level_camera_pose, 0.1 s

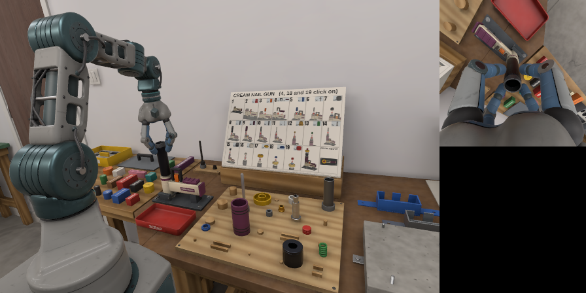R -233 256 835, 0 100 0, -88 0 48, 44, tips 0 -31 157, 31 0 158, 0 32 158, -31 0 158. Base. Camera 446, -3 31 95, 99 11 0
R442564459500600500412500548044t500500500i500500500m500500500r500500500 B500500500

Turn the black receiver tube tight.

R442564459500600500400500504044t500501500
